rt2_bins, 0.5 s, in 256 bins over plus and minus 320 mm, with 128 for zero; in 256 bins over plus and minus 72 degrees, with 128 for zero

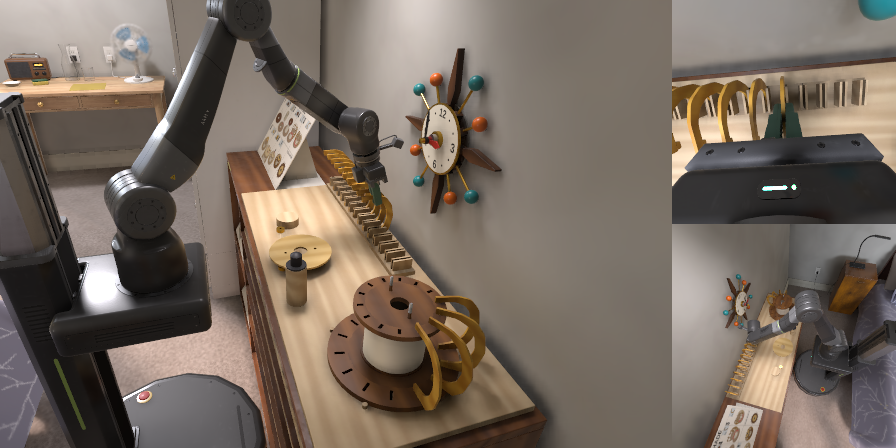R 638 90 146, 29 0 -96, 0 -100 0, 5. Base. Camera 196 -855 655, 28 82 -49, 95 -31 4

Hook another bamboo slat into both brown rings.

0 128 125 146 128 128 128 255 128 128 128
